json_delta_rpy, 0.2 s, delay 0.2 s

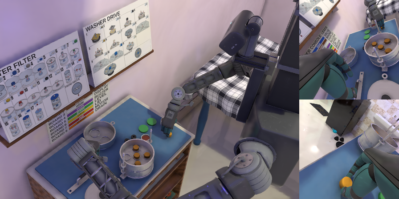R 413 -244 35, -1 2 -100, 5 100 2, 13, tips 15 26 125, 15 64 126, 7 43 73, -10 40 65. L 602 211 247, 0 0 -100, -29 96 0, 26, tips 15 -26 124, 21 -67 126, 4 -67 125, -13 -68 121. Base. Camera 156 933 1390, 23 -69 -68, -93 -37 7

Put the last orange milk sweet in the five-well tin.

{"right": {"position": {"x": 39.3, "y": 12.3, "z": 17.5}, "rotation": {"roll": 0.1, "pitch": 0.0, "yaw": 2.7}, "grip": 0.00, "middle": {"middle_x": 0.1, "middle_y": 0.2, "middle_z": -2.1}, "ring": {"ring_x": 0.0, "ring_y": 0.0, "ring_z": -1.3}}, "left": {"grip": 0.28}}
